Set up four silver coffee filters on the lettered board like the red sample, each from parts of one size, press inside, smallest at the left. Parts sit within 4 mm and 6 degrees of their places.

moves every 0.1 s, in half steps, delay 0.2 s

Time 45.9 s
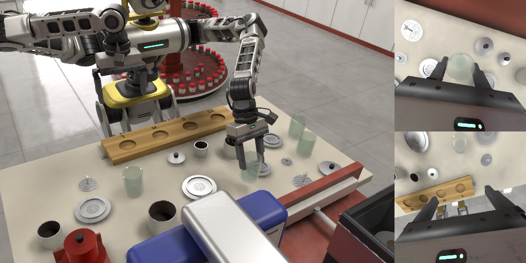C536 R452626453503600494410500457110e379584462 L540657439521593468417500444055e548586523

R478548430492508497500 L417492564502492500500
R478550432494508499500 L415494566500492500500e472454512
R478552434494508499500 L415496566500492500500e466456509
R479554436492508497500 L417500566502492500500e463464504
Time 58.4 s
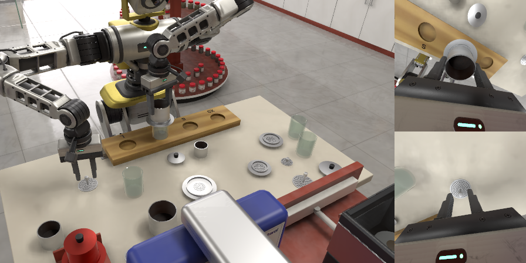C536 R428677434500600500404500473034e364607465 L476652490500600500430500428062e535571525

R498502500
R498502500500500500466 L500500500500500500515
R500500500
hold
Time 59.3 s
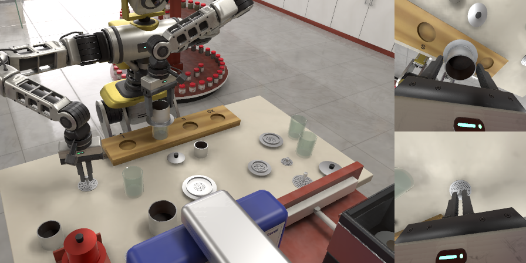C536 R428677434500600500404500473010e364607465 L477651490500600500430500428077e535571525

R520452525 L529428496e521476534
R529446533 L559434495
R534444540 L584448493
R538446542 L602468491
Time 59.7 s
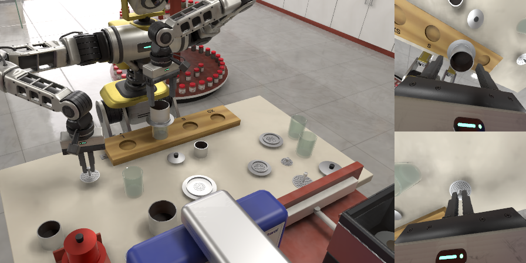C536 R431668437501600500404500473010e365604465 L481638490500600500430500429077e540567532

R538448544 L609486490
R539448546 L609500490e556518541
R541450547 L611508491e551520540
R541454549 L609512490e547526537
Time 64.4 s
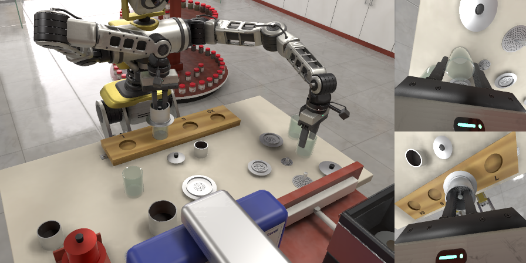C536 R476651490500600500404500473020e415576459 L600671479500600500430500428056e573605545

R500490500 L498492500
R500472500 L498480500
R500448500 L489466506
R500428500 L476456514e506466525
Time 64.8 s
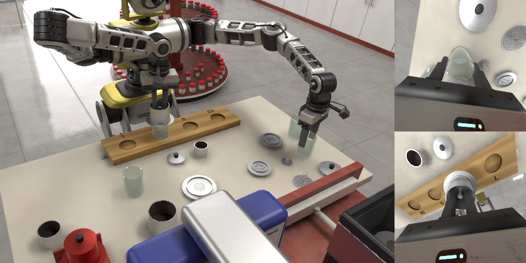C536 R477648490500600500404500473020e414575459 L600669479500600500430500428056e573604546

R510428487498500500500 L462454523e508460538
R526446463492498499500 L449460529
R544476440488494496517 L442468534
R558506424484492496500e531506499 L438474537
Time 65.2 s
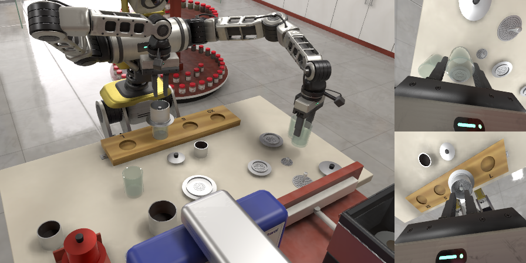C536 R479634486501600497404500472020e412571461 L592660484500600500430500428056e575597554

R564526415483492495500e539510496 L433480538
R564534413481492493500e542518492 L433486538
R564536413481492493500e540522490 L433490538
R564538413481492493500e542526492 L431494538
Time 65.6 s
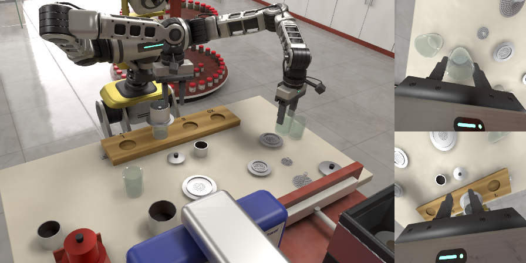C536 R492638468505599485406500467037e420574460 L578656492500600500430500428056e577593564

R564540413481492491500e542528492 L431496538
R564542415481492491500 L433500538
R563542417481492491500 L433500538
R563544417483492491500 L431502538e499492518
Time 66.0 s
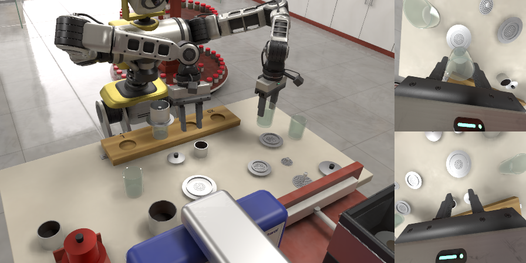C536 R506646449511596473408500461037e429580458 L563655501500600500430500428056e578591571

R563544417483492491500 L431504538e498490514
R563544417481492491500 L431506538e498494510
R563546419481492491500 L433508538e497494504
R563548419483492491500 L433510538
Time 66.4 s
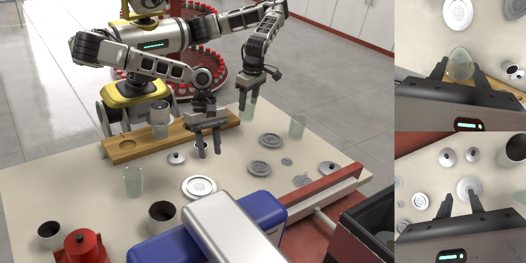C536 R520656431518591462410500456037e440590458 L548656510500600500430500428056e578590574

R560546422485492490500 L435512539
R558546428485494490500 L440514535
R550542437485494492500 L447514528
R540534449489494494500 L460512522
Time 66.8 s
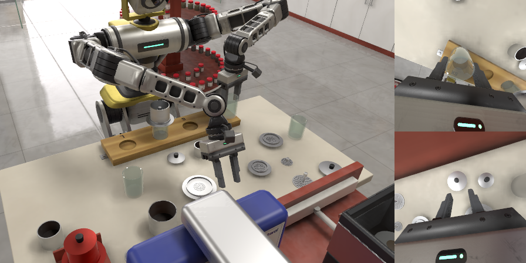C536 R533666414526585454413500452037e451603460 L534659518500600500430500428056e577589574

R525522467493496495500 L473508516
R512510488
hold
hold
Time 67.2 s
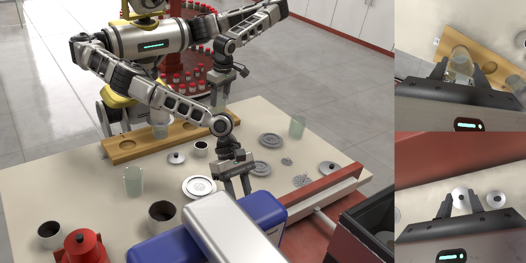C536 R539671406529581450414500449037e458612464 L528661521500600500430500428056e577588571

R502518500 L500512500e499498496
R502534500 L500524500
R502538500 L500526500
R500530498 L500524500
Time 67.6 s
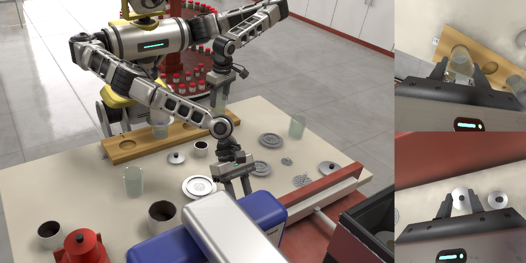C536 R539675407530581450414500449037e459614464 L528663521500600500430500428056e577588570

R500520500 L500516500
R500512500 L500508500
L500504500
hold
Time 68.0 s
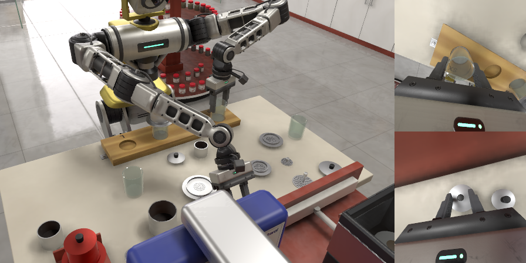C536 R539679406530581449414500449037e460617465 L528667521500600500430500428056e577590569

hold
R500502500500500500463
hold
hold
hold
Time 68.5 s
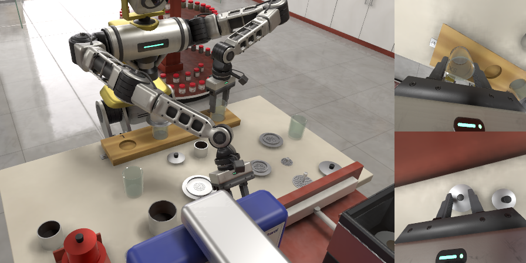C536 R539679406530581449414500449014e460617465 L528667521500600500430500428056e577590569

hold
hold
L500500500500500500514
hold
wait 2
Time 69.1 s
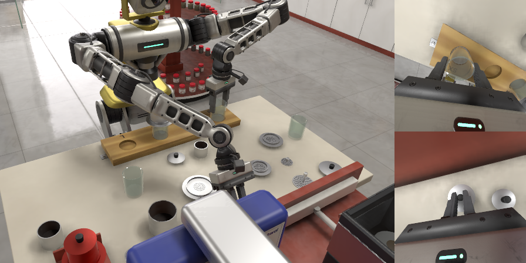C536 R539679406530581449414500449014e460617465 L528667521500600500430500428070e577590569

R498494502 L500492500
R495478505500502500500 L500480500
R487454516500506500500 L502464500
R475440533500510500500 L504448499
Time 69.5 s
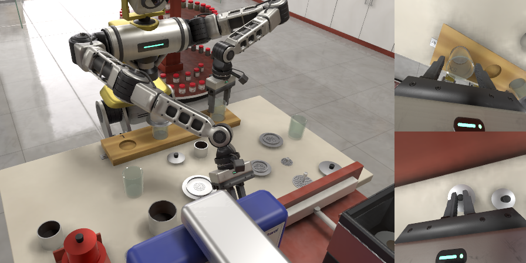C536 R539677407530581449414500449014e458615464 L528665521500600500430500428070e577590570

R463434547500512500500 L519446495
R452434561502516500500 L546456489e499494536
R447436569502520500500e460412500 L567468486502500500505
R444440574500522502500e465422507 L573480483
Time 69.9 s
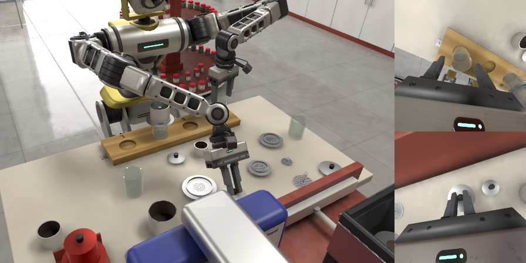C536 R531663417525581447409500458014e449599460 L533654520500600500430500428070e577587576

R440446576502522502500e466430511 L578490482
R440450578502522500500e468436513 L578494482
R437454579502524500500 L577498483
R437456581500524502500 L580502482
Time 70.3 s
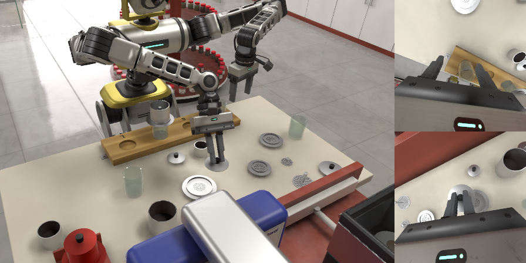C536 R516650436515581443403501475014e441582462 L552651516499600500430500429075e578591582

R437460583500524502500 L580504482
R436464585502524500500 L578506482
R434468585502524500500e484456528 L578508482
R434474587502524502500e489458533 L578512482
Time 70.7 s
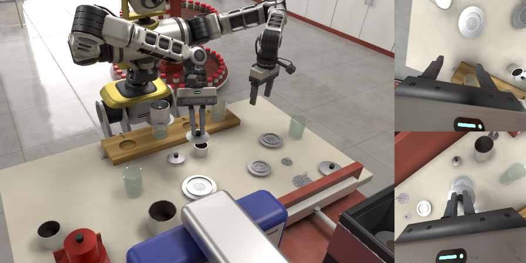C536 R504642452506581441401501490014e436572466 L567652512499600500430500428075e579594583

R434478589502524502500 L578514482
R434484591500526502500 L576516481
R434490587500526500500 L571518483498500498500
R439498584502522500500e505474531 L569522484
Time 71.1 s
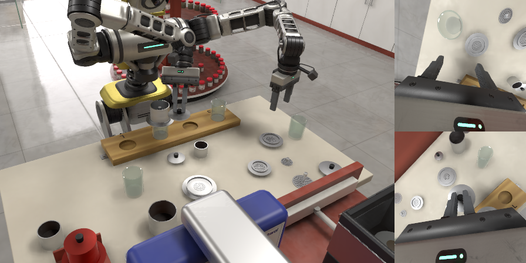C536 R488637473494580441401500511014e434563473 L586655508499600501430500428075e579596580

R446506573502520502500e512478530 L559522485
R459512558502516502500 L544520489
R474512539502510500500 L529514492
R487506516
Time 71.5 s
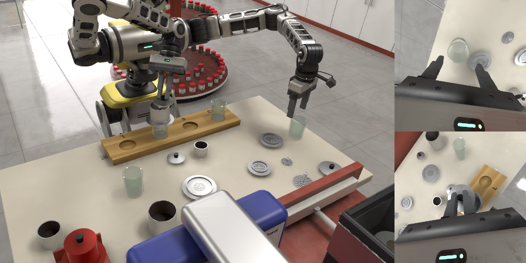C536 R478638487487581442403500523014e435559479 L597660505499600500430500428075e580598575

hold
hold
hold
R502500500500502500500
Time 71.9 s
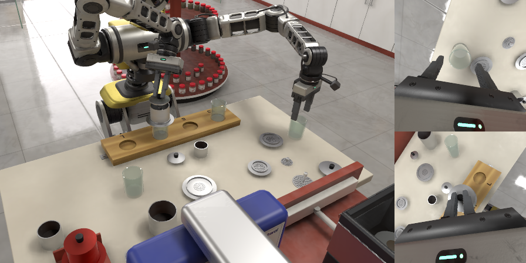C536 R476639489486581443403500524014e436559479 L598660505500600500430500428075e580598574

R500502500 L500504500
R500510500 L500522500
R500520502 L500540500e501506496
R500522502 L500544500
R500520500 L500538500
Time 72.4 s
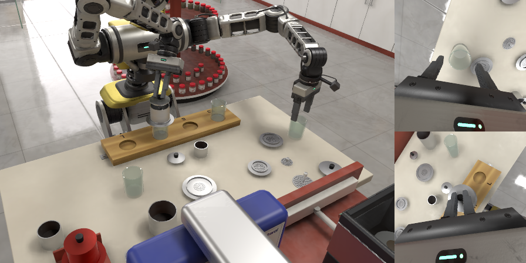C536 R476640489485581443403500525014e437559479 L598664505500600500430500428075e580599573

R500512500 L500528500
R502506500 L500516500
hold
hold
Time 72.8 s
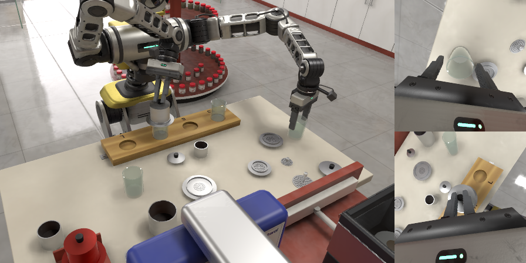C536 R476644489485581443403500525014e439561479 L599671505500600500430500428075e580601573

R500502500500500500514 L500500500500500500470
hold
hold
hold
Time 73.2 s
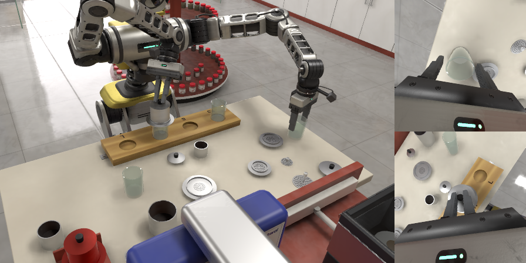C536 R476644489485581443403500525028e439561479 L598671505500600500430500428059e580601573

R500498500 L500496500500500500490
R500486498 L500482500500500500490
R499474496502498498500 L492464501
R495470479507494497500 L465454501
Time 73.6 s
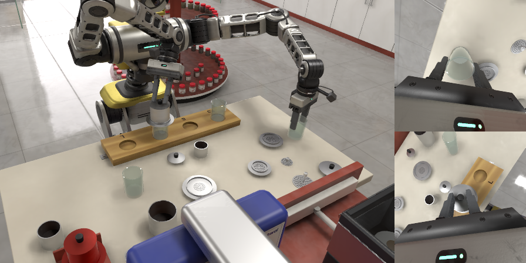C536 R476642489485581443403500525028e439560479 L598669505500600500430500428057e580600573

R492476458512490498500 L437452501
R489492442516486498500 L415448499
R486506431519484497540e415530447 L405448500e493472509
R487514429521482497540 L403450501e491468503
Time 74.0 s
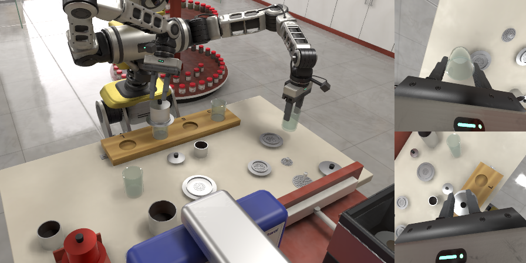C536 R475638481490586449402500518028e425562471 L586659505500600500430500428057e580597576

R487520429521482497534 L399452501
R486524431520482499500 L397456500
R484526431518484499500 L397458500
R484526431518484499500 L395462500
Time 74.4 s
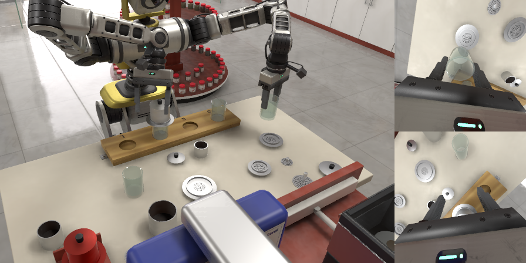C536 R471643463499594465400500503076e407572461 L561648505501600500430500428057e578590576

R484528431520482501500 L393470500e480462469
R486530433520482501500 L391478500e475458462
R484530433518484501500 L391484500e474460456
R484530433518484503500 L389494501e472464447
